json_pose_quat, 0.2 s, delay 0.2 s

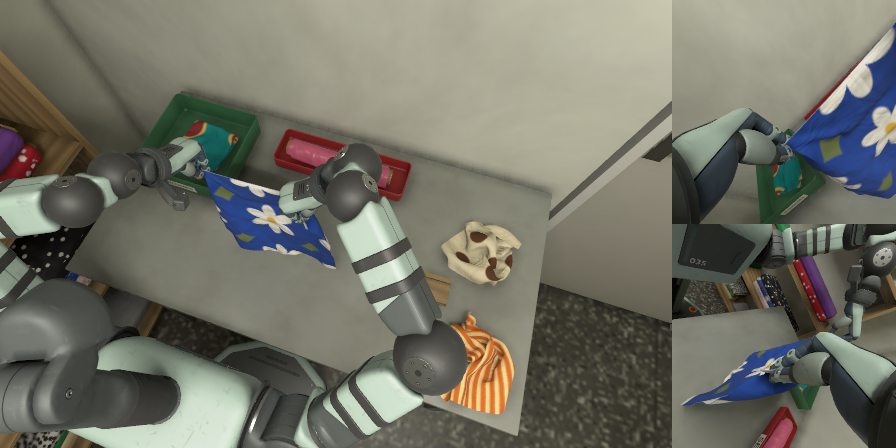R 411 -92 296, 8 2 -100, -30 95 0, 0, tips 11 35 106, 18 41 105, 1 42 107, -10 38 102. L 437 121 300, 14 -9 -99, -99 1 -14, 0, tips 9 -37 104, 17 -41 105, 3 -43 106, -11 -39 102. Base. Camera 141 -262 957, 39 15 -91, 34 -94 -1
{"right": {"position": [0.411, -0.092, 0.296], "rotation": [0.043, -0.153, 0.987, 0.004], "gripper": 0.000, "thumb": [0.011, 0.035, 0.106], "index": [0.018, 0.041, 0.105], "middle": [0.001, 0.042, 0.107], "ring": [-0.010, 0.038, 0.102]}, "left": {"position": [0.437, 0.121, 0.300], "rotation": [0.021, -0.700, 0.709, -0.082], "gripper": 0.000, "thumb": [0.009, -0.037, 0.104], "index": [0.017, -0.041, 0.105], "middle": [0.003, -0.043, 0.106], "ring": [-0.011, -0.039, 0.102]}, "base": [0.000, 0.000, 0.000]}

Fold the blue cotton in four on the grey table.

{"right": {"position": [0.440, -0.090, 0.257], "rotation": [0.051, -0.154, 0.987, 0.009], "thumb": [0.015, 0.058, 0.097], "index": [0.016, 0.030, 0.101], "middle": [0.004, 0.034, 0.102]}, "left": {"position": [0.461, 0.123, 0.261], "rotation": [0.020, -0.700, 0.709, -0.081], "thumb": [0.015, -0.055, 0.097], "index": [0.016, -0.029, 0.100], "middle": [0.004, -0.037, 0.103]}}
